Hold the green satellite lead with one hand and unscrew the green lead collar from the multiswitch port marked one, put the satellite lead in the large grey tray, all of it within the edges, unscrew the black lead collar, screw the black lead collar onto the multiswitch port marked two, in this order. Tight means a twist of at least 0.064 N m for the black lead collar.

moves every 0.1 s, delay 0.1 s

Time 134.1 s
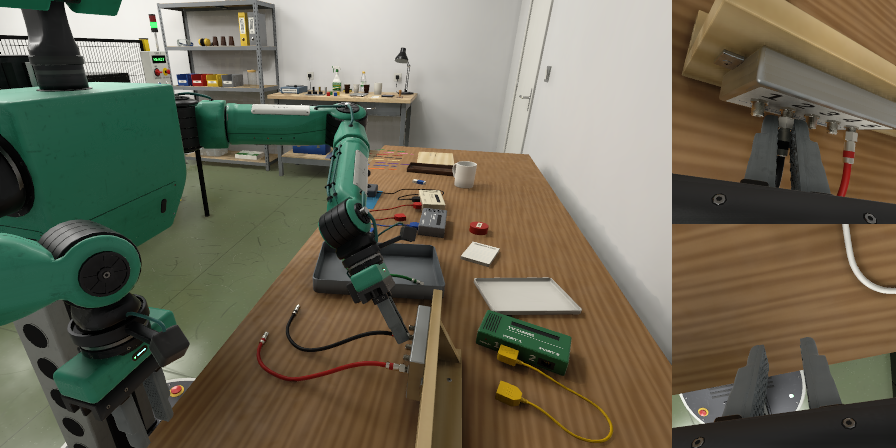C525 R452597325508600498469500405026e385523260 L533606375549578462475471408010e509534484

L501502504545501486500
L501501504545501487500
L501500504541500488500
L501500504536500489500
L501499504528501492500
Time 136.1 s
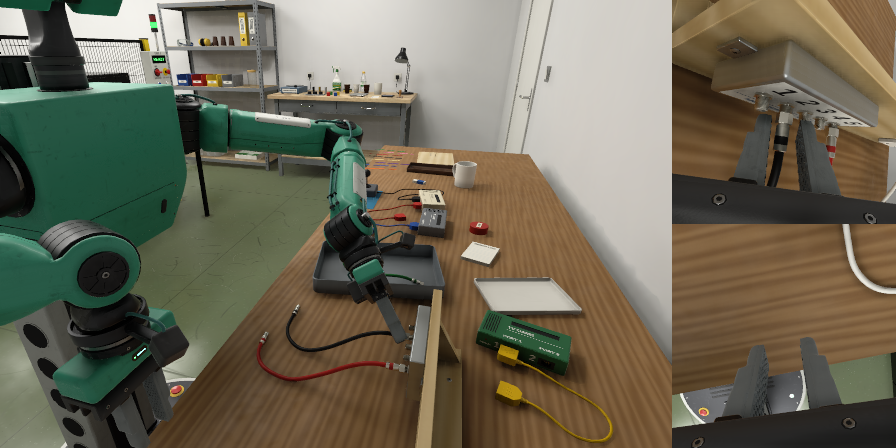C525 R452597325508600498469500405026e385523260 L533606373538550423484421441020e502559506

L501497500463501510500e466575524
L501498502471500508500
L500500502480500505492
L500500501490500502500
hold
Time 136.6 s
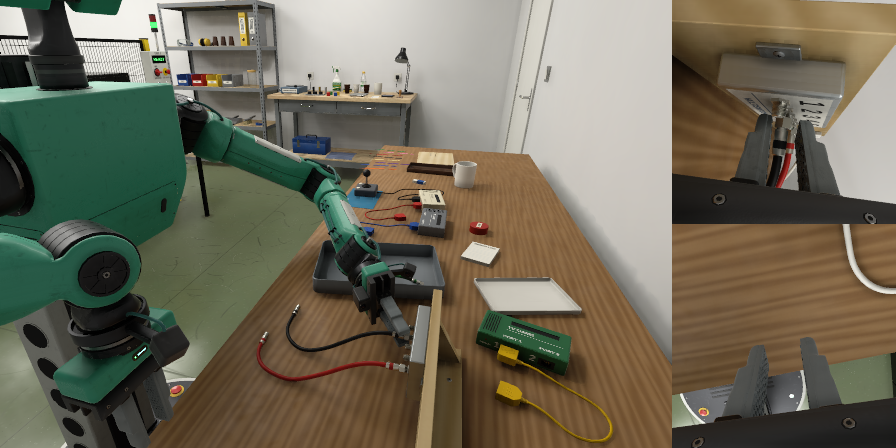C525 R452597325508600498469500405026e385523260 L534605374534516407494402481012e488587513

L500499500504500499495
L499500500509500497500
L499500499518500494500e526454493
L499501500527500491500e533435484
L500502500536500489496e532430473
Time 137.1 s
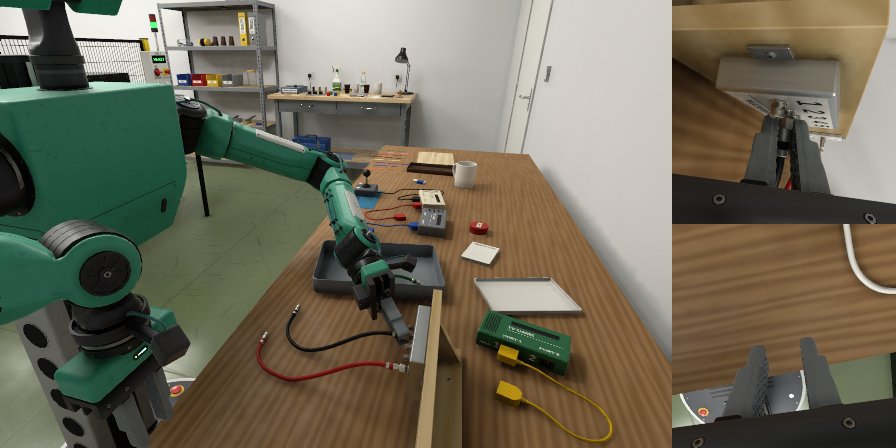C525 R453597325508600498469500405026e385523260 L534606374536537414488411456010e498568511

L500502500541500487500e527433458
L500503501543500486500
L500503502544501486500
L501503503544501486500
L501502503544501486500
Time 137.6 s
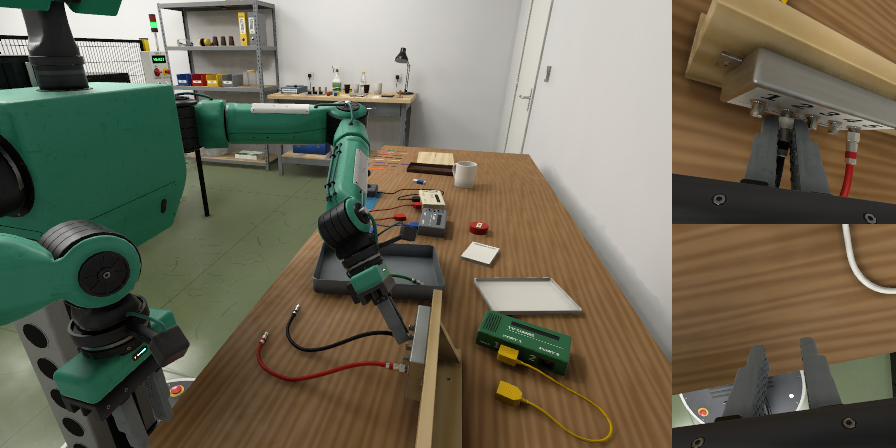C525 R452597325508600498469500405026e385523260 L534606375550579465475474407010e509533482

L501502504544501487500
L501501504544501487500
L501500504541501488500
L501500504536500489500
L500500503526500492500
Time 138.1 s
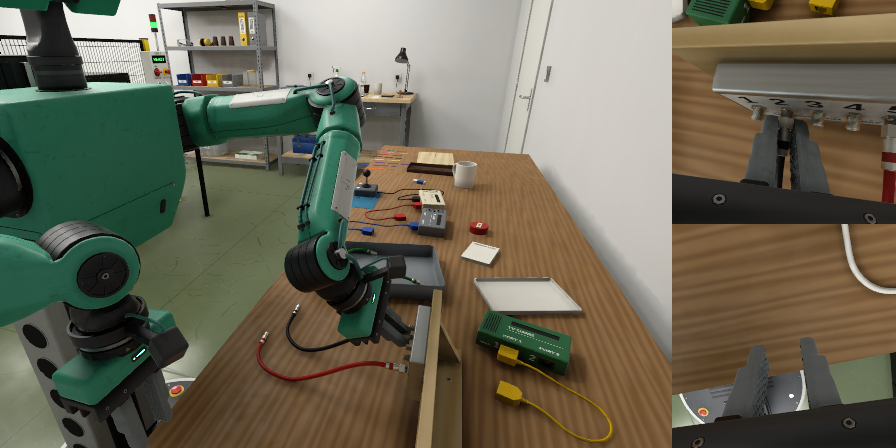C525 R452597324508600498469500405026e386523260 L534607376567570526478552417010e501524443

L500500503516500495500
L500500503508501498500
hold
L500500502501500500500
hold
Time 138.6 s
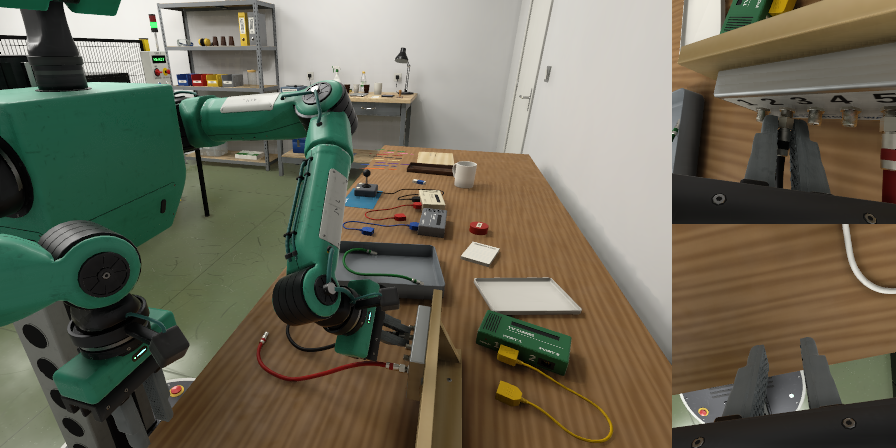C525 R452597325508600498469500405026e386523260 L534606376570562536480565427010e498525436

L500500502500500500510
L500500502499500500500
L499500502498500501500
L497499501494500502500
L496499501489500503500
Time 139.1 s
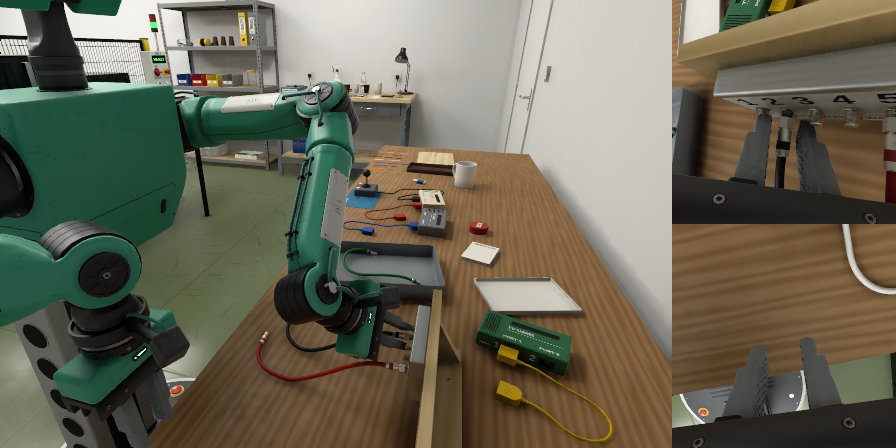C525 R453597325508600498469500405026e386523260 L534607376569563534479563425020e499525437

L497500501478500506500
L497501500467500510500
L498501500457500514500e521508573
L498501499450501515500
L498499497446501516500
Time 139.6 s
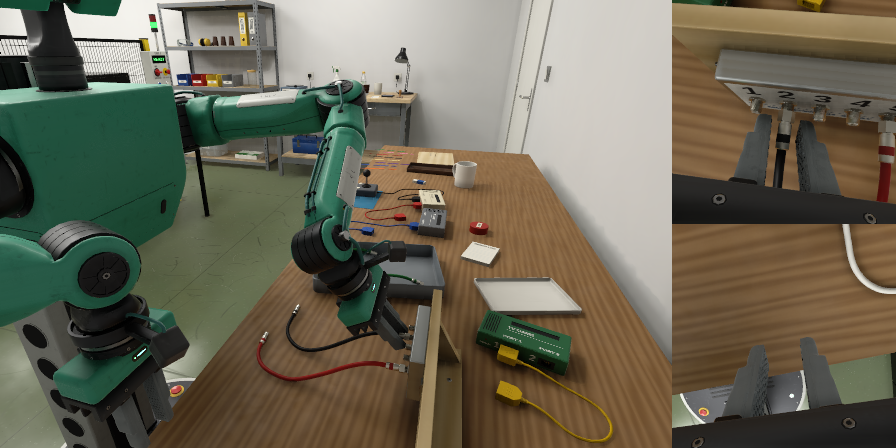C525 R452597325508600498469500405026e385523260 L533607375556581484473499404020e508528470

L498498497446500517500
L499497497449500516500
L500497498453501513500
L501497498456501512500e475574548
L501496499460501512500
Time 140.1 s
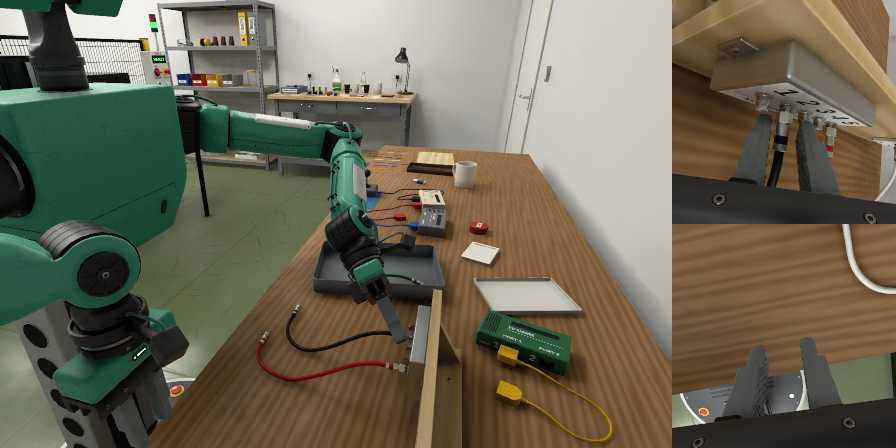C525 R452597325508600498469500405026e385523260 L533606373538548421485419443020e502561507

L501497501464500510500e465574522
L501499502473500507500
L500500502483500504492
L500499501492500502500
L500499500499500500495
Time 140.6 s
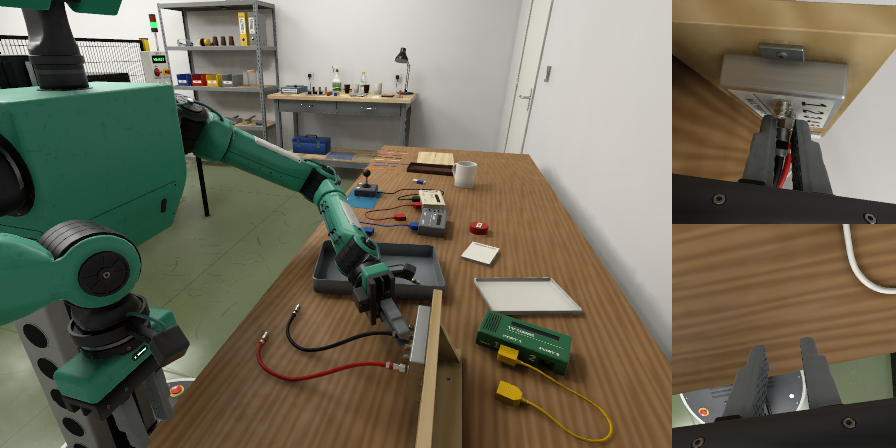C525 R452597325508600498469500405026e385523260 L534605374534516407495402481012e489587513

L500499500505500498500
L500499500511500496500
L500500499521500493500e528450490
L500501500530500490496e532435481
L501502500538500488500e530432469
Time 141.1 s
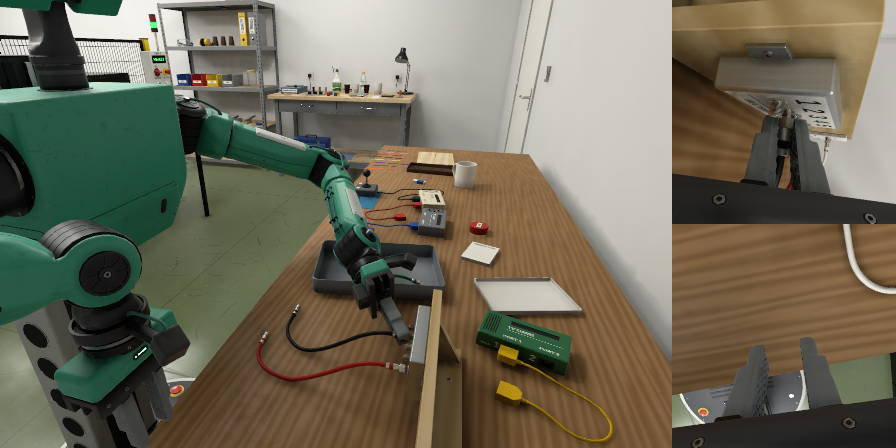C525 R452597325508600498469500405026e385523260 L534606374536540416487413453010e499566510

L501503501542500486500
L501503501544500486500e520436442
L501503502544501486500
L501502503544501486500
L501502503544501486500
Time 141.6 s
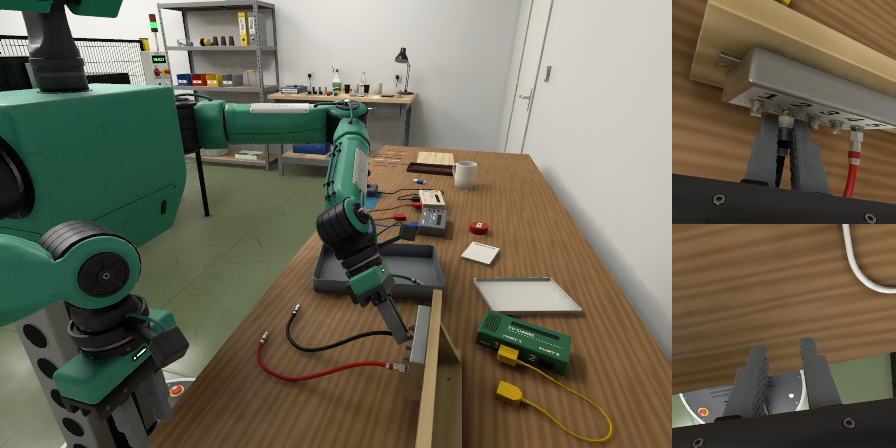C525 R452597325508600498469500405026e385523260 L533607375551580469475479406010e509533480

L502501504544501486500
L502501504543501487500
L501500504539500488500
L501499504533500490500
L501499503524501493500
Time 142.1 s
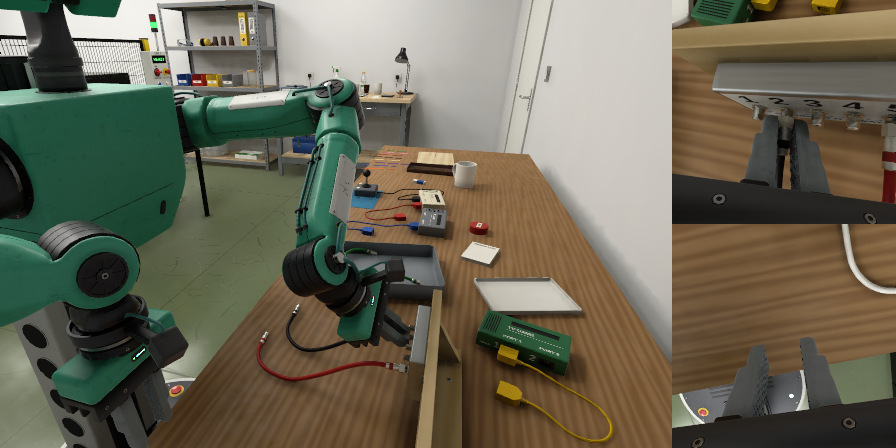C525 R452597325508600498469500405026e386523260 L534607376567569527478554418010e501524443

L501499503514501496510
L500500502
L500500502499500500500
L497499502493500502500e504496509
L496499502486500504500
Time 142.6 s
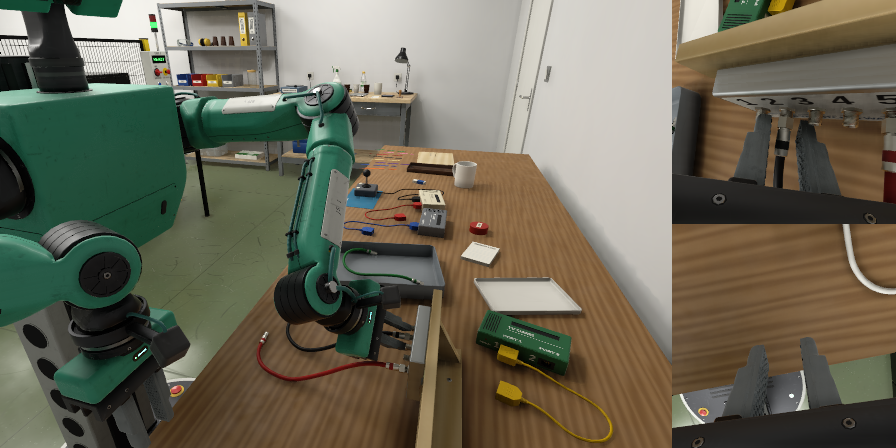C525 R453597325508600498469500405026e386523260 L534607376569565532479560423020e499524439

L497500501475500508500
L497502500464501511500
L498501499454501514500
L498500498449500516500e516526588
L498498498447500516500
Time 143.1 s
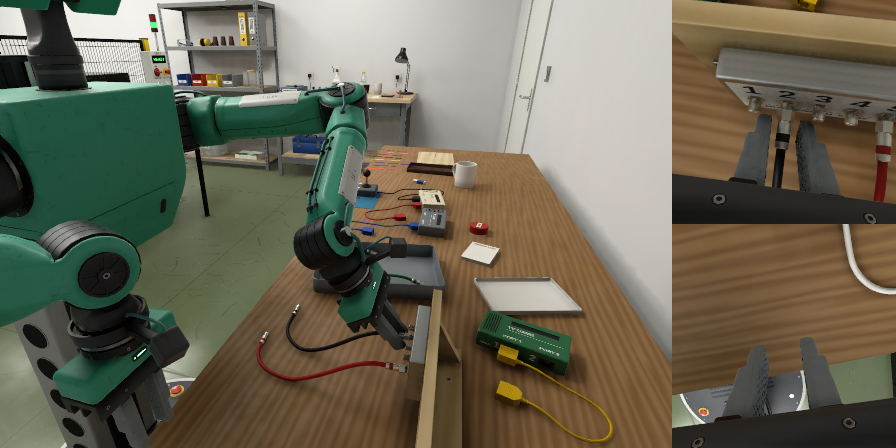C525 R453597325508600498469500405026e386523260 L533607375554582479474493404020e508529473

L498497496447501516500
L499497497450501515500
L501497499454500513500
L501497499457500512500
L502497499460501511500e468575531
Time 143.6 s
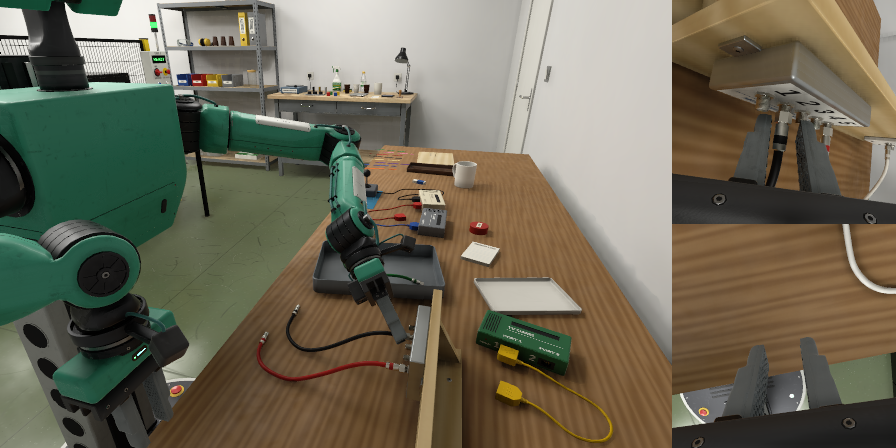C525 R452597325508600498469500405026e385523260 L533605373537545419486416447020e501564508

L502498501466501509500
L501499502476500507500
L500500502486500504492
hold
L499500500501500499494
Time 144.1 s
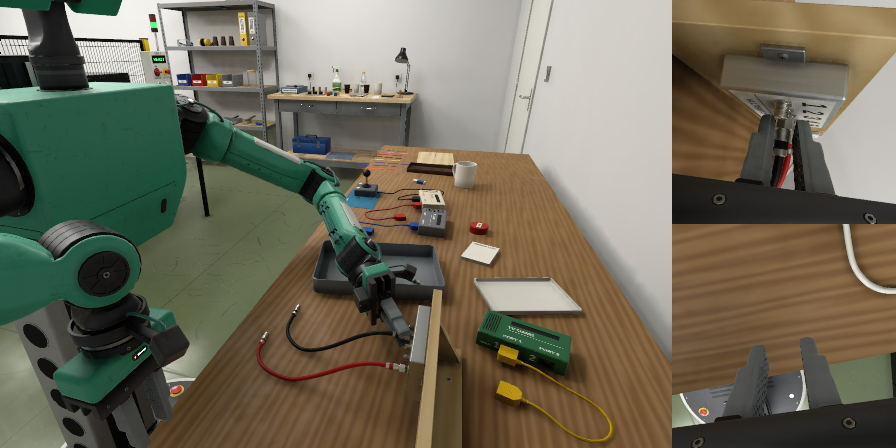C525 R452597325508600498469500405026e385523260 L534605374533516407495402481012e488587513

L500500500507499498500
L499500500514499495496
L499500499524500492500e532440488
L500501500533500490496e535427476
L500502500539500488500e529432466
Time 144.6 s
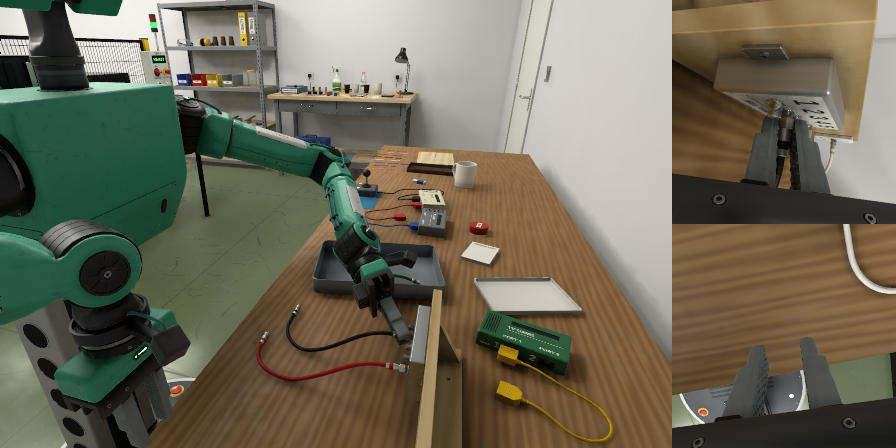C525 R453597325508600498469500405026e385523260 L534606374537544418487415448010e501563509

L500503501542501486500
L500503501544501486500
L501503502544501486500
L501502503544501486500
L501502503544501487500
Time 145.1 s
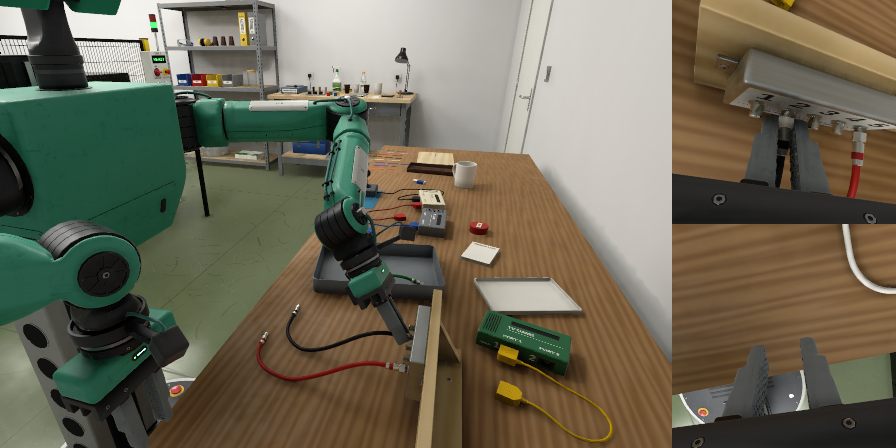C525 R452597325508600498469500405026e385522260 L534607375552581473474484405010e509531477

L501501504544500487500
L501501504542500487500
L501500504538501489500
L500500503530501491500
L500500503520500494500
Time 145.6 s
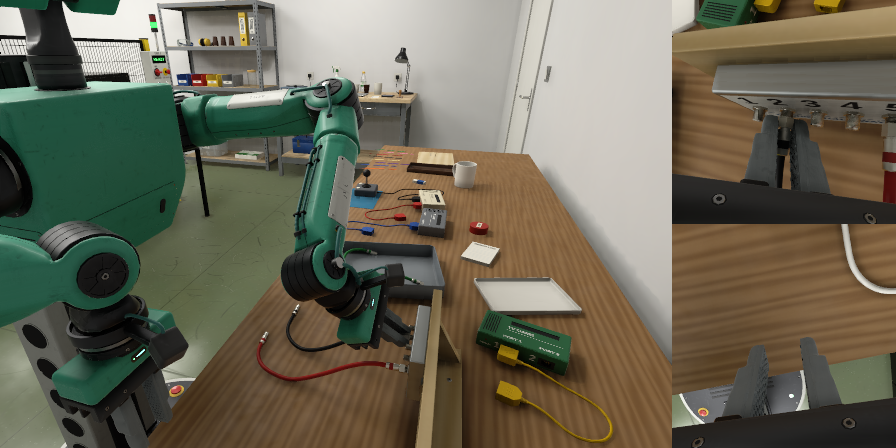C525 R452597324508600498469500405026e386522260 L534607376568567529479556420010e500524441

L500500503511500497500
L500500503505500499500
hold
L500500502
hold
L500500502499500500510
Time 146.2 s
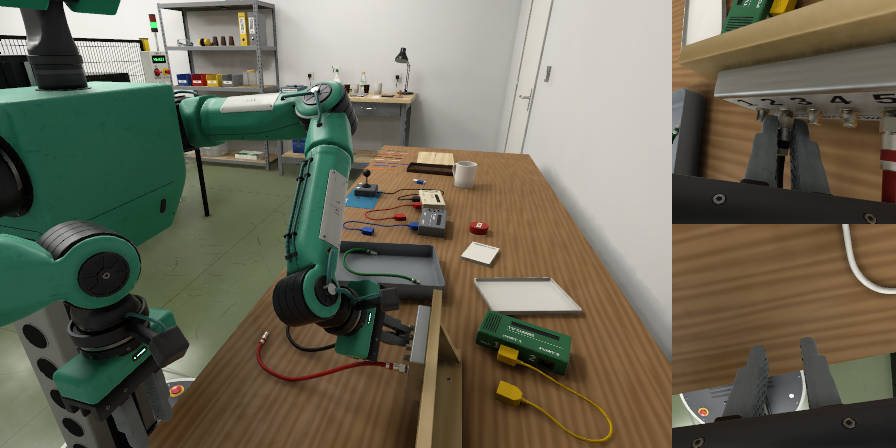C525 R452597325508600498469500405026e386522260 L534606376570562536480565427010e498525436

hold
L499500502496500502500
L497500501491500503500
L496500501483500505500
L496501501471500509500
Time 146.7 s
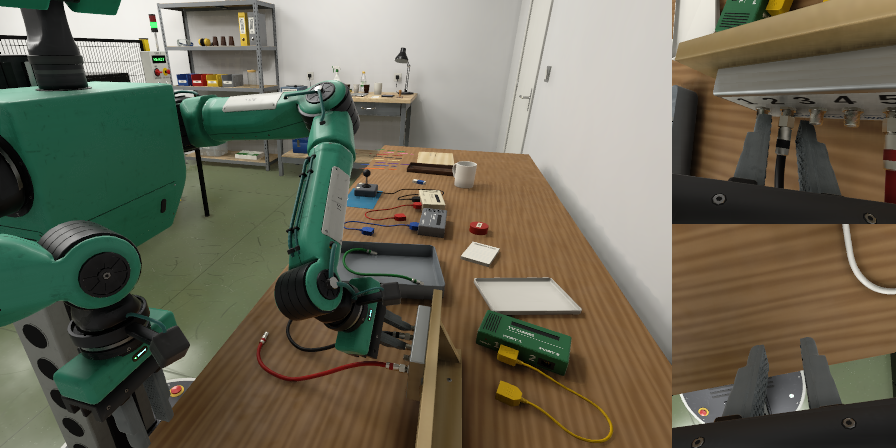C525 R452597325508600498469500405026e386522260 L533607376568567530478557421020e501524443

L497501500460500512500e521505567
L498501499452500514500
L498500497448501516500
L498499497446501517500
L499497497448501516500
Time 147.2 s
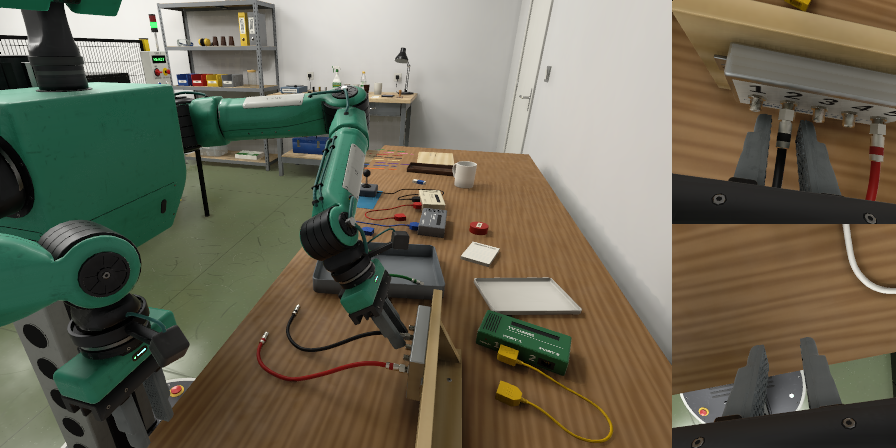C525 R452597325508600498469500405026e385523260 L532607375553581474474487404020e509531476

L499497497452500514500
L500497498455500513500e478570553
L501497499458501512500
L502497500461501511500e466577527
L501499501469500509500
